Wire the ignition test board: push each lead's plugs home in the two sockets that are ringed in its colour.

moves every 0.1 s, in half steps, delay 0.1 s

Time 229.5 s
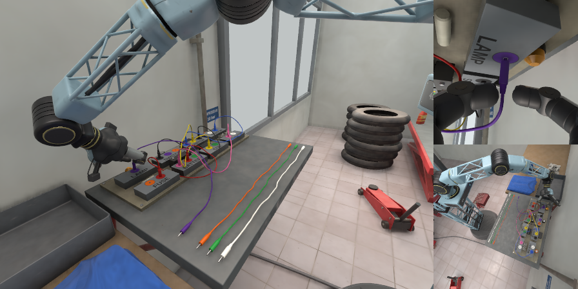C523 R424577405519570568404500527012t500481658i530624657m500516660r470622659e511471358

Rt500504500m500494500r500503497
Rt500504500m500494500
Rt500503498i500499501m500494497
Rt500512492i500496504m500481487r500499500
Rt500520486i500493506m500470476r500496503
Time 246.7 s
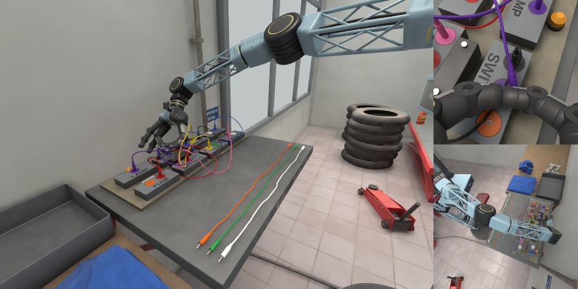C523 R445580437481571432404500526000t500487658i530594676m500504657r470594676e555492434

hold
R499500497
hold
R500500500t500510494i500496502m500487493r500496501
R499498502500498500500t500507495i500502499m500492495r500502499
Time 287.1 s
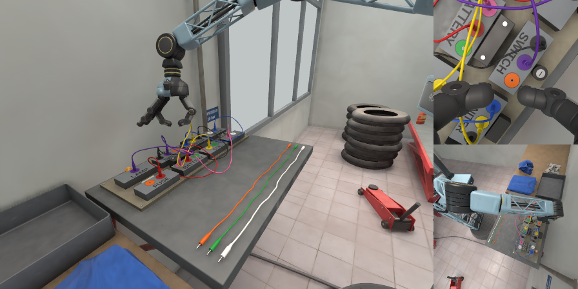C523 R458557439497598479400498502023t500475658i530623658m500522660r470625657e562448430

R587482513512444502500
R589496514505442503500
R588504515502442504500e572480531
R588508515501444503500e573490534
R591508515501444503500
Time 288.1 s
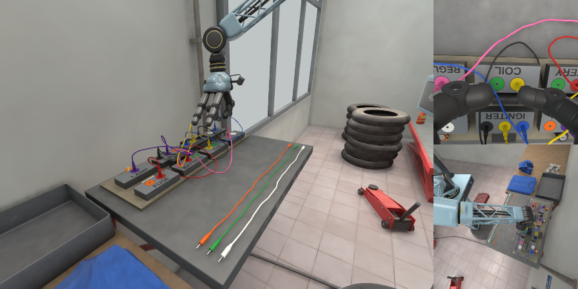C523 R503557446504599490446494416023t500475658i530623658m500522660r470625657e598431440

R590508516498444503500e580502520
R589508514498442503500e580502518
R589510514498442503500e579504515
R591508515497444501500e578504512
R590508516497444501500e579506510
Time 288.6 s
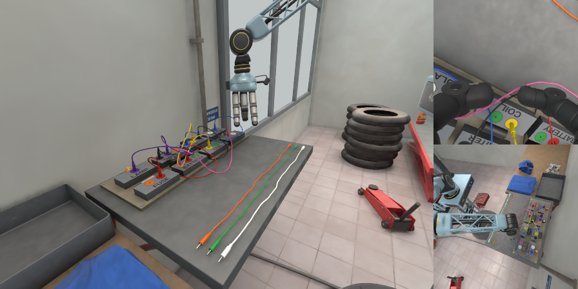C523 R527559450505599491495491401023t500475658i530623658m500522660r470625657e619431445

R588508515497444501500e580508509
R588508515496444502500
R591510515496444502500
R589512514497444501500
R587522513496446500500e570518503
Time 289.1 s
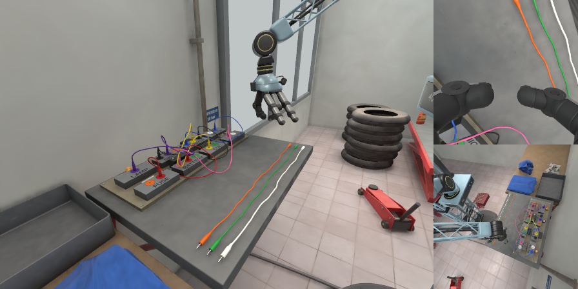C523 R550562454508599492544489411023t500475658i530623658m500522660r470625657e640433447

R580536513496448500500e565530507
R571556513496456500500e553540512
R560568511497464501500e536544513
R546574508498474499500e525546517
R537570507498480499500
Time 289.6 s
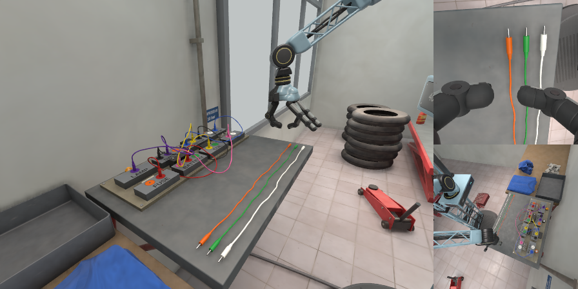C523 R568574457510599492575487436023t500475658i530623658m500522660r470625657e655440449

R527558506500486500500
R517542503500490500500
R509520500
R503506499500498500500
hold
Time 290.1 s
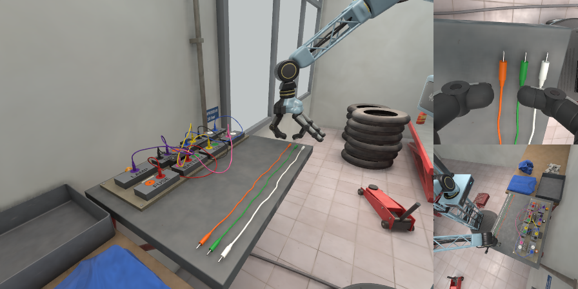C523 R574586458511599492581486443023t500475658i530623658m500522660r470625657e658448451

hold
R500520500t500502500i500502498m500497500
R503540499t500505500m500495500e496530511
R503546499m500495500e495538513
R500534500t500504500i500502498m500495500
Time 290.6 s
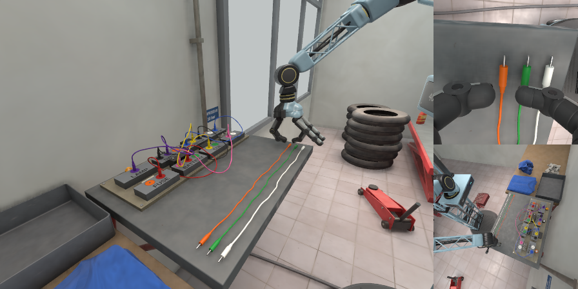C523 R574591458512599492581486443018t500478658i530623659m500519660r470625657e657451452

R498518499t500504500m500495500
R500506500m500495500
Rt500504500m500495500
Rt500504500m500495500
Rt500504500m500495500
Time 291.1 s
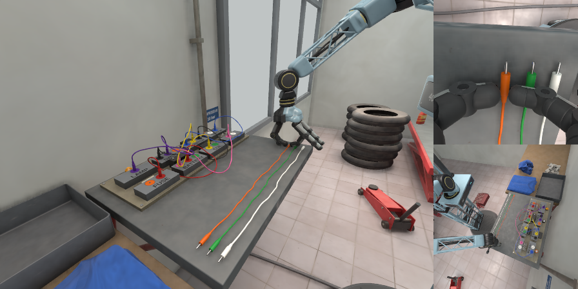C523 R574594458511599492581486443006t500483658i530622660m500512660r470625657e656454454

Rt500505499m500495500
Rt500500499m500499499
Rt500501498i500502498m500496497r500499501
R500498500t500503497i500499500m500493495r500496503
R500480500500502500500t500508495i500496503m500487492r500493506
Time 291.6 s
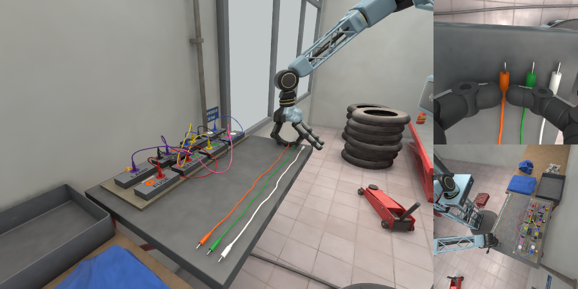C523 R574594458511599492581486443002t500484658i530621660m500510660r470625657e656454454

R498458499t500512493i500494505m500482489r500492507
R490430494500506500500i500495504r500492506e510456483
R479408488499514502500t500513492i500496503m500481488r500492506e513448477
R466394483498522503500i500496503r500492506e506438473
R453392478497530505500i500496503r500492505e497436473
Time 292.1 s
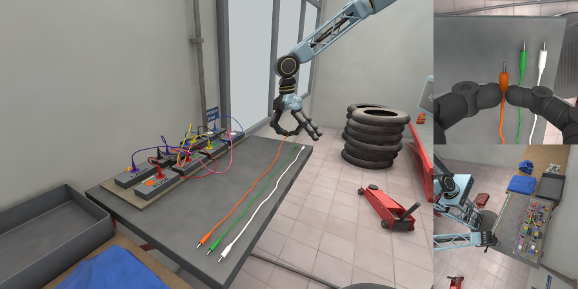C523 R571578457510599491577487438002t500484659i530612668m500510660r470613666e658446450

R437400469495538504500r500492505e485444478
R425412462494542506500i500498501r500496502e474452481
R410432456496548507500r500495503e459460488
R398454449498552508500r500495503e445466492
R391474445498554508500i500497502r500494503e431474496
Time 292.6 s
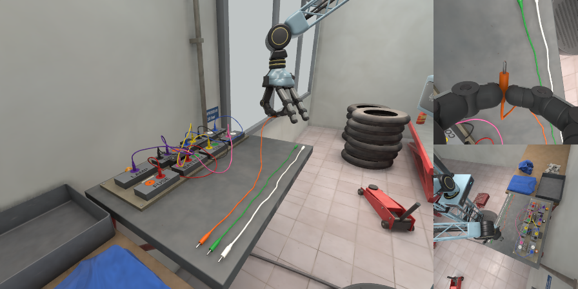C523 R553556447501599487550489414002t500484659i530608670m500510660r470604672e653431444

R389486444500554509500i500495503r500497501e423474493
R389490444501554510500
R387492443501554510500i500498501r500497501
R388494441501554510500i500498501r500496502
R388492441501554510500
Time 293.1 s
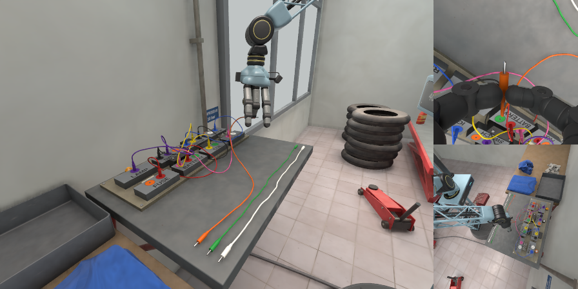C523 R524553433488599491505492400002t500484659i530603673m500510660r470598675e632423441

R394492444504550509500e396460457
R399492447505548507500
R409494453506544510500i500498501r500499500
R416494457507540513500
R424494459508538514500e415460431
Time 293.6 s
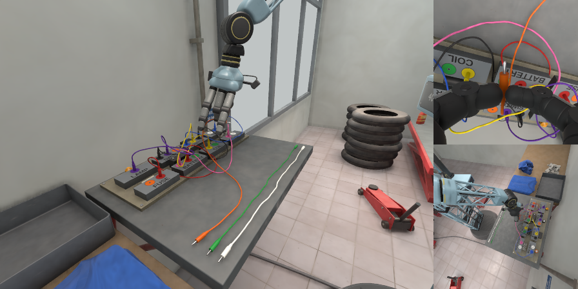C523 R498551421479598502463494407002t500484659i530602674m500510660r470595676e605413430

R429496462511534513500e422468435
R436496464511532513500e424472432
R439496466511530513500e423472424
R439496466513530514500e421476421
R439496466514530512500
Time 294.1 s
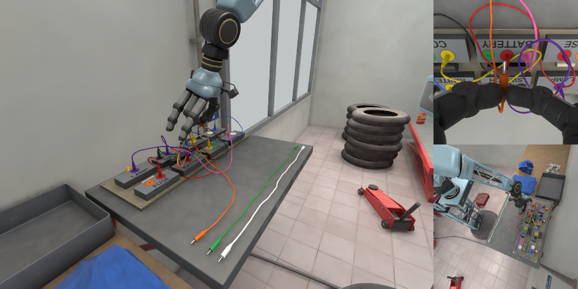C523 R480549412471594518437495422002t500484659i530601674m500510660r470595676e584405413

R438496467515530511500
R435496468516530512500
R429496462519534511500
R426496460519536511500e414530440
R420498459520538509500
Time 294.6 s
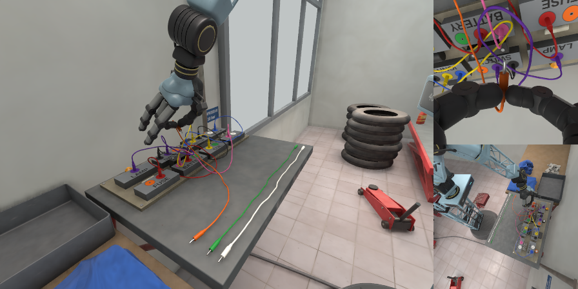C523 R463548403470587538418497443002t500484659i530601674m500510660r470595676e564404395

R419502461523540508500
R421514460524540507500
R429540462525540505500
R447564472523536504500e398602437
R470582483521528503500e415600452
